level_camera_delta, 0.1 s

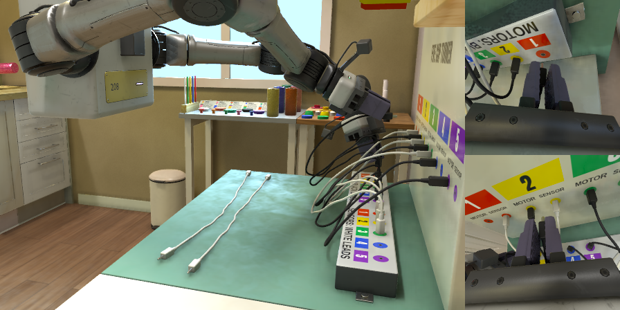R 306 103 904, 88 44 -18, -29 20 -94, 11. L 344 237 1040, 28 89 -36, 79 0 62, 11. Base. Camera 323, 0 22 98, 100 -1 0

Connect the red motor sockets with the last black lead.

R500500500500500500489 L500504500500500500489 B500500500
